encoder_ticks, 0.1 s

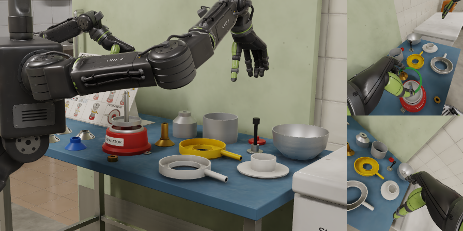R joints 102 50 -74 80 93 -79 2, 570 -263 308, -1 -1 -100, 87 50 -1, 96, tips 15 -12 123, 21 106 124, 4 106 125, -13 107 122, -28 104 102. L joints 85 74 -60 129 93 -66 57, 397 179 266, -7 -46 -89, -98 18 -1, 47, tips 15 -5 125, 15 -89 127, 6 -45 63, -10 -43 56, -22 -42 51. Torso joints 326. Base. Camera -269 -1488 524, 44 87 -22, 89 -45 1
3210,2615,1203,2956,3101,1145,2067,96,15,-12,123,21,106,124,4,106,125,-13,107,122,-28,104,102,3016,2887,1363,3510,3107,1293,2691,47,15,-5,125,15,-89,127,6,-45,63,-10,-43,56,-22,-42,51,326,0,0,2048

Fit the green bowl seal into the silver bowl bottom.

3210,2616,1203,2956,3101,1145,2067,96,15,-12,123,21,106,124,4,106,125,-13,107,122,-28,104,102,2941,2895,1346,3482,3163,1364,2514,32,15,-11,126,15,-83,127,6,-44,63,-10,-42,56,-21,-41,51,326,0,0,2048
